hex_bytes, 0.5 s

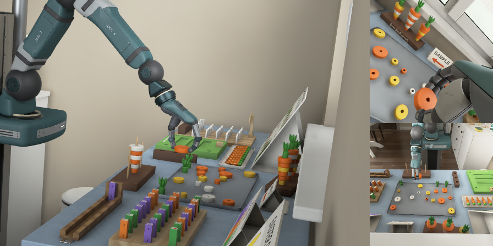R 32 397 1782, 1 100 0, 92 -1 -38, 41, tips 15 19 124, 24 75 125, 6 75 125. Base. Camera 515, 2 18 98, 100 -10 0

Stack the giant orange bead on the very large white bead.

5F935E61E80C80190CB9A800800800800800800800800800800800800
